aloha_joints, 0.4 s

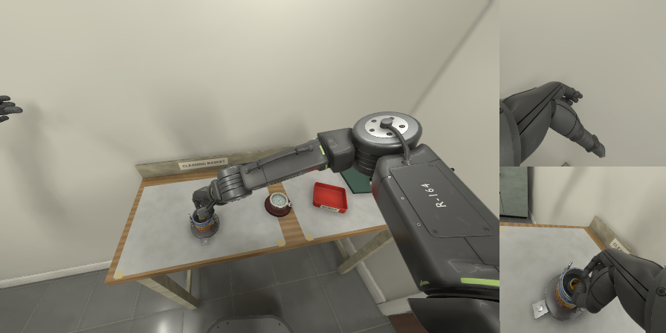R joints 98 13 -111 110 59 -40 76, 407 133 66, -18 18 -97, 71 71 0, 5, tips 15 26 89, 15 50 91, 5 37 59, -8 34 53, -18 33 48. L joints 143 105 -114 108 -103 42 -89, 500 502 366, 79 -58 -22, -58 -81 3, 81, tips 13 10 103, 18 -89 104, 3 -90 105, -11 -90 102, -24 -88 86. Torso joints 684. Base. Camera 136 0 518, 72 -3 -69, -3 -100 0
[2.496, 1.836, -1.983, 1.880, -1.791, 0.735, -1.547, 1.00, 0.013, 0.010, 0.103, 0.018, -0.089, 0.104, 0.003, -0.090, 0.105, -0.011, -0.090, 0.102, -0.024, -0.088, 0.086, 1.710, 0.223, -1.931, 1.922, 1.021, -0.691, 1.319, 0.06, 0.015, 0.026, 0.089, 0.015, 0.050, 0.091, 0.005, 0.037, 0.059, -0.008, 0.034, 0.053, -0.018, 0.033, 0.048, 0.684, 0.000, 0.000, 0.000]

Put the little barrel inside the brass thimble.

[2.495, 1.837, -1.985, 1.880, -1.792, 0.733, -1.547, 1.00, 0.013, 0.010, 0.103, 0.018, -0.089, 0.104, 0.003, -0.089, 0.105, -0.011, -0.090, 0.102, -0.024, -0.088, 0.086, 1.854, 0.154, -1.929, 1.889, 1.111, -0.816, 1.240, 0.07, 0.015, 0.026, 0.091, 0.015, 0.053, 0.092, 0.005, 0.036, 0.063, -0.008, 0.034, 0.055, -0.018, 0.033, 0.050, 0.684, 0.000, 0.000, 0.000]
